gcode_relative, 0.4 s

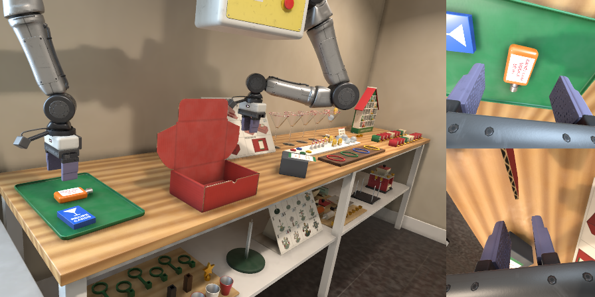R 103 -120 1053, 0 0 -100, 96 29 0, 30. L 13 528 955, 0 1 -100, 93 36 0, 84. Base. Camera -892 542 1281, 84 -47 -26, -46 -88 11

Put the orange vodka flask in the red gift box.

T2 G91 G1 X5.2 Y-13.9 Z-20.0 A-0.4 B-0.4 C-2.0 S67.9
